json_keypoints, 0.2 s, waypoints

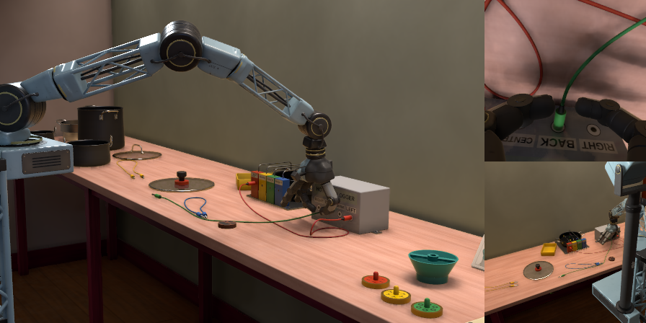R 819 -451 46, 11 3 -99, 0 100 3, 22, tips 0 -24 158, 30 121 160, 0 22 160, -30 122 159. Camera -662 -1928 559, 62 77 -17, 78 -62 0
{"arm": {"points": [805.8, -454.8, 165.0, 819.3, -472.5, 45.3, 819.1, -430.4, 46.4], "thumb": [0.0, -23.8, 157.9], "index": [30.3, 121.1, 159.8], "middle": [0.0, 21.6, 160.3], "ring": [-30.3, 121.7, 159.0]}}

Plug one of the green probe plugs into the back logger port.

{"arm": {"points": [787.5, -443.2, 198.8, 800.7, -460.9, 78.8, 799.1, -416.6, 80.3], "thumb": [0.0, -24.8, 157.9], "index": [30.3, 124.3, 156.8], "middle": [0.0, 22.2, 159.9], "ring": [-30.3, 123.9, 157.6]}}
